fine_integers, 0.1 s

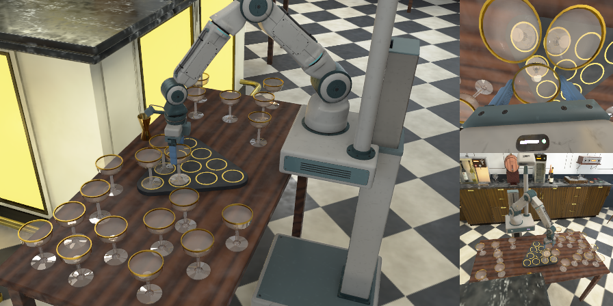R 499 287 131, 0 0 -100, 17 -99 0, 87. Base. Camera -89 1542 1015, 26 -80 -54, -95 -31 1
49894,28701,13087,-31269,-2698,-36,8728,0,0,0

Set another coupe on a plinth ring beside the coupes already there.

49918,28639,12572,-31267,-2690,-50,8160,-6,0,1
